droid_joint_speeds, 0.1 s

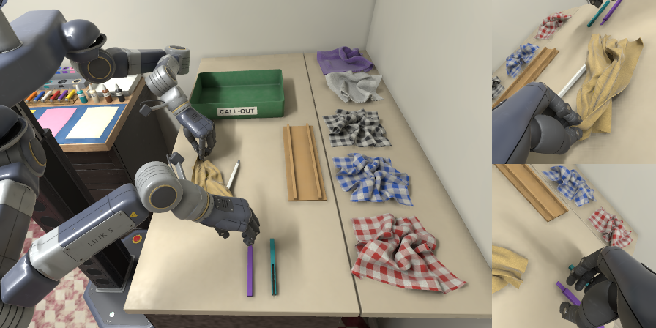R joints 65 81 -78 101 72 -67 20, 524 -261 68, 0 2 -100, 96 27 0, 24, tips 15 27 124, 21 67 126, 4 67 126, -13 66 121, -27 69 109. L joints 43 71 -87 125 47 -73 52, 401 34 33, 2 -12 -99, -86 50 -7, 0, tips 14 -44 123, 22 -52 126, 2 -49 127, -12 -47 121, -28 -49 109. Torso joints 561. Base. Camera 602 -637 641, -7 71 -70, 100 4 -7

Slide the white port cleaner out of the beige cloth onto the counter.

[-0.11, 0.02, 0.02, 0.16, -0.03, -0.06, 0.07, 0.74, 0.000, 0.000, 0.000, 0.000, 0.000, 0.000, 0.000, 0.000, 0.000, 0.000, 0.000, 0.000, 0.000, 0.000, 0.000, 0.00, 0.00, 0.00, 0.00, 0.00, 0.00, 0.00, 1.00, 0.000, 0.000, 0.000, 0.000, 0.000, 0.000, 0.000, 0.000, 0.000, 0.000, 0.000, 0.000, 0.000, 0.000, 0.000, 0.000, 0.000, 0.000, 0.00]
